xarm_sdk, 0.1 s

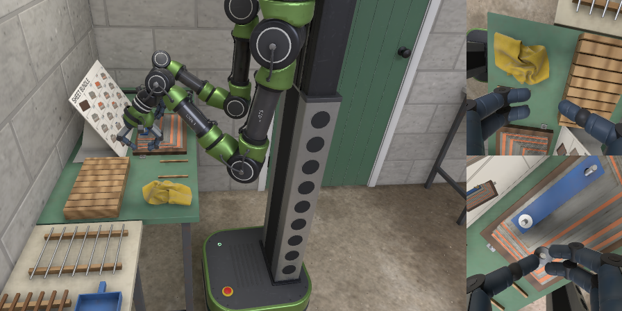R 418 -268 904, 0 1 -100, -57 -82 -1, 8, tips 0 -14 129, 12 14 130, -12 7 131. L 444 76 979, 1 1 -100, 100 3 1, 33, tips 0 25 129, 12 -24 131, -12 -24 130. Base. Camera 336 1022 1583, -16 -81 -56, -99 16 5
right.set_servo_cartesian([418.1, -267.9, 904.2, -179.4, 0.5, -34.5])
right.set_gripper_position(52)
right.move_thumb(0.0, -14.3, 129.0)
right.move_index(11.5, 13.7, 130.2)
right.move_middle(-11.5, 7.2, 130.7)
left.set_servo_cartesian([444.4, 76.2, 979.2, 179.6, -0.3, 91.9])
left.set_gripper_position(219)
left.move_thumb(0.0, 25.5, 129.3)
left.move_index(11.5, -24.3, 130.7)
left.move_middle(-11.5, -23.9, 130.3)
base.move(0.0, 0.0, 0.0)

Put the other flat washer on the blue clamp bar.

right.set_servo_cartesian([439.7, -329.5, 914.5, -179.7, -0.1, -41.5])
right.set_gripper_position(0)
right.move_thumb(0.0, -10.4, 127.0)
right.move_index(11.5, 12.0, 128.9)
right.move_middle(-11.5, 6.3, 130.5)
left.set_servo_cartesian([444.3, 76.2, 979.2, 179.6, -0.3, 91.9])
left.move_thumb(0.0, 25.6, 129.2)
left.move_index(11.5, -24.1, 130.8)
left.move_middle(-11.5, -24.0, 130.2)
